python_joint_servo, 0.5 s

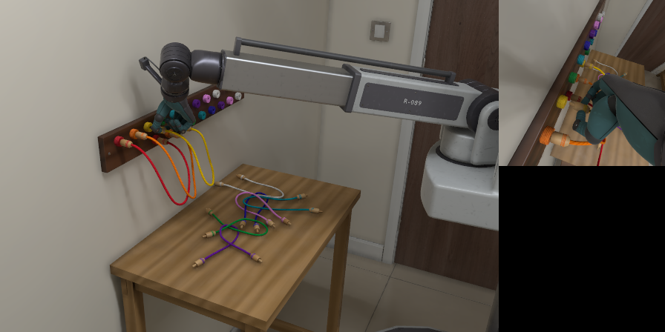R joints -32 100 277 -27 -96 137, 770 342 310, 44 25 -86, -12 -93 -34, 0, tips 17 35 105, 19 59 104, 7 33 70, -8 29 63, -17 31 56. Torso joints 703. Base. Camera 78 1379 784, 36 -84 -42, -92 -40 1
arm.servo_j([-0.561, 1.745, 0.277, -0.474, -1.677, 2.394])
arm.gripper.move(0.000)
arm.move_thumb(0.017, 0.035, 0.105)
arm.move_index(0.019, 0.059, 0.104)
arm.move_middle(0.007, 0.033, 0.070)
arm.move_ring(-0.008, 0.029, 0.063)
arm.move_little(-0.017, 0.031, 0.056)
torso.move(0.703)
base.move(0.000, 0.000, 0.000)

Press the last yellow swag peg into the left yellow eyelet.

arm.servo_j([-0.551, 1.744, 0.290, -0.466, -1.681, 2.388])
arm.move_thumb(0.019, 0.051, 0.095)
arm.move_index(0.022, 0.044, 0.094)
arm.move_middle(0.007, 0.033, 0.069)
arm.move_ring(-0.009, 0.029, 0.062)
